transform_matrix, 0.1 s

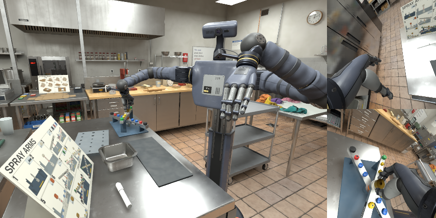R 237 -606 1043, -1 0 -100, -87 -50 0, 25, tips 15 26 124, 24 65 125, 6 67 125, -10 43 56, -22 42 51. L 563 238 1249, 0 0 -100, -100 0 0, 96, tips 15 12 123, 21 -106 124, 4 -106 125, -13 -107 122, -28 -104 102. Base. Camera 1100 383 1392, -77 -58 -26, -60 80 1
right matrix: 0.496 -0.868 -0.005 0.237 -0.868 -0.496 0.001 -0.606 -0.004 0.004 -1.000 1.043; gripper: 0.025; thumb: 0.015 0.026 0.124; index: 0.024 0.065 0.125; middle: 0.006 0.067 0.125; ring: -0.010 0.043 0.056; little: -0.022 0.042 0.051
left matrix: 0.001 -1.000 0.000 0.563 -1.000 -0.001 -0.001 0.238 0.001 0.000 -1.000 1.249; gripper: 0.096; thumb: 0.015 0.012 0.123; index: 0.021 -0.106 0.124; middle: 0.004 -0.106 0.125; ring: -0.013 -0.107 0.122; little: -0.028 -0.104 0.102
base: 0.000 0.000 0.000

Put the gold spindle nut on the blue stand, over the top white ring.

right matrix: 0.497 -0.868 -0.004 0.237 -0.868 -0.497 0.010 -0.606 -0.011 -0.001 -1.000 1.042; gripper: 0.010; thumb: 0.018 0.038 0.121; index: 0.023 0.060 0.124; middle: 0.006 0.060 0.123; little: -0.021 0.042 0.051
left matrix: 0.000 -1.000 -0.001 0.563 -1.000 0.000 0.000 0.237 0.000 0.001 -1.000 1.248
